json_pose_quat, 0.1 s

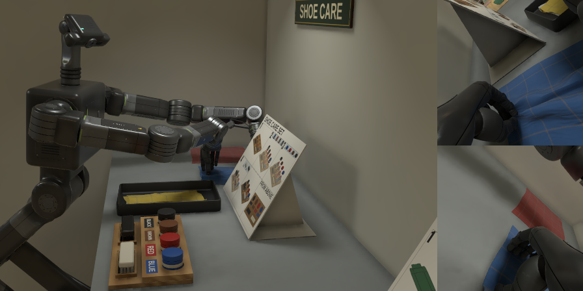R 446 237 16, -1 3 -100, -25 97 3, 60, tips 15 9 124, 21 84 126, 4 84 125, -13 84 122, -28 86 110. L 639 239 17, 1 -2 -100, -25 97 -2, 0, tips 16 -44 123, 21 -58 126, 4 -57 125, -13 -52 122, -28 -55 109. Base. Camera 634 -1601 602, -7 96 -25, 100 8 0
{"right": {"position": [0.446, 0.237, 0.016], "rotation": [0.002, 0.128, -0.992, -0.016], "gripper": 0.060, "thumb": [0.015, 0.009, 0.124], "index": [0.021, 0.084, 0.126], "middle": [0.004, 0.084, 0.125], "ring": [-0.013, 0.084, 0.122], "little": [-0.028, 0.086, 0.110]}, "left": {"position": [0.639, 0.239, 0.017], "rotation": [0.002, -0.128, 0.992, -0.010], "gripper": 0.000, "thumb": [0.016, -0.044, 0.123], "index": [0.021, -0.058, 0.126], "middle": [0.004, -0.057, 0.125], "ring": [-0.013, -0.052, 0.122], "little": [-0.028, -0.055, 0.109]}, "base": [0.000, 0.000, 0.000]}

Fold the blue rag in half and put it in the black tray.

{"right": {"position": [0.445, 0.238, 0.015], "gripper": 0.054, "thumb": [0.015, 0.013, 0.124], "middle": [0.004, 0.082, 0.125], "ring": [-0.013, 0.081, 0.122], "little": [-0.028, 0.082, 0.110]}, "left": {"position": [0.639, 0.240, 0.016], "thumb": [0.016, -0.046, 0.122], "index": [0.021, -0.051, 0.124], "middle": [0.004, -0.055, 0.124], "little": [-0.027, -0.054, 0.109]}}
